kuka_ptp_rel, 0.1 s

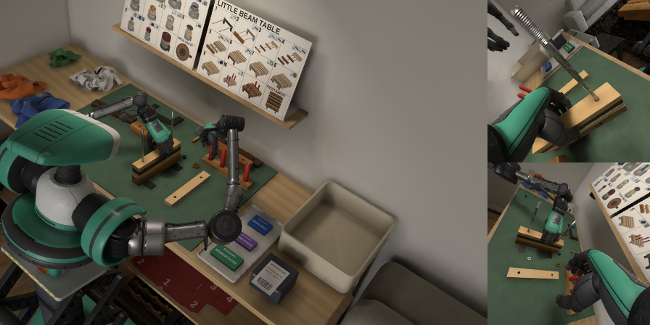R joints 99 47 -58 91 101 -86 -17, 539 -145 1091, 0 0 -100, 45 89 0, 52, tips 15 13 124, 21 80 125, 4 80 125, -13 81 122, -27 83 110. L joints 72 36 -47 91 93 -88 -46, 523 90 927, 1 0 -100, 5 100 0, 34, tips 16 -22 124, 22 -71 126, 4 -71 125, -12 -71 122, -28 -68 109. Torso joints 193. Base. Camera -521 -910 2232, 64 37 -67, 60 -79 14

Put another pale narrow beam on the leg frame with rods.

R: GRIP(52.7)
L: PTP_REL {A1 -0.02, A2 0.04, A3 0.03, A4 0.06, A5 0.01, A6 0.00, A7 0.01}
L: GRIP(35.5)
L: SET_index({index_x 0.0, index_y -0.9, index_z 0.2})
L: SET_little({little_x 0.0, little_y -1.0, little_z 0.0})
